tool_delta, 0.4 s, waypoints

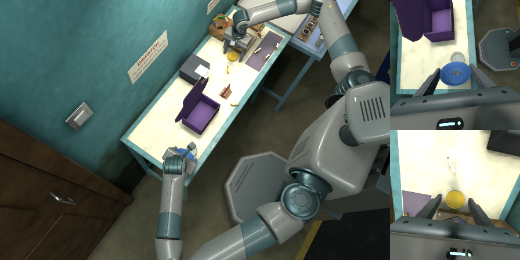R 226 1219 878, 0 100 0, -84 0 54, 84. L -23 1152 309, 11 91 41, 86 11 -49, 90. Base. Camera 2083, 2 94 35, 100 -2 0

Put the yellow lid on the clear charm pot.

R499500500500500500463 L510502502503459507494 B500500500
